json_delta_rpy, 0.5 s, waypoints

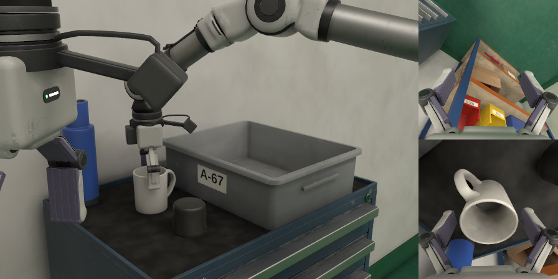R 692 -416 67, -1 0 -100, -43 90 0, 96. L 565 247 276, 0 0 -100, 0 100 0, 96. Camera 402 492 435, 16 -95 -28, -99 -17 0

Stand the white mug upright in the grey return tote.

{"right": {"position": {"x": -0.6, "y": -0.5, "z": -10.7}, "rotation": {"roll": 0.1, "pitch": -0.2, "yaw": 0.0}}, "left": {"position": {"x": -0.9, "y": 0.0, "z": 0.4}, "rotation": {"roll": 0.0, "pitch": -0.1, "yaw": 0.0}}}
